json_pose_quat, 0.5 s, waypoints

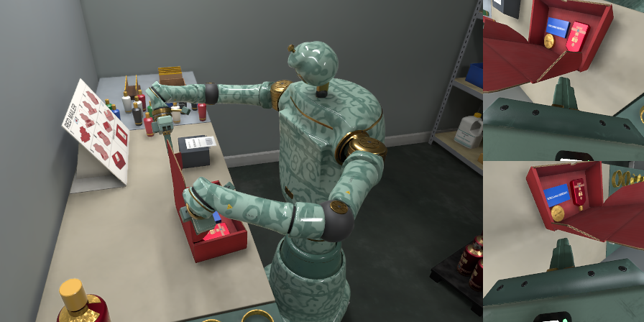R 542 -184 209, 2 58 -82, 8 81 58, 0. L 562 174 210, -2 -59 -81, -6 81 -59, 0. Base. Camera 731 879 875, -33 -76 -56, -92 39 1
{"right": {"position": [0.542, -0.184, 0.209], "rotation": [0.004, -0.041, -0.952, -0.304], "gripper": 0.000}, "left": {"position": [0.562, 0.174, 0.210], "rotation": [0.019, 0.028, -0.950, 0.309], "gripper": 0.000}, "base": [0.000, 0.000, 0.000]}

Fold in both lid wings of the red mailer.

{"right": {"position": [0.547, -0.182, 0.210], "rotation": [0.005, -0.054, -0.951, -0.304]}, "left": {"rotation": [0.020, 0.028, -0.950, 0.309]}}
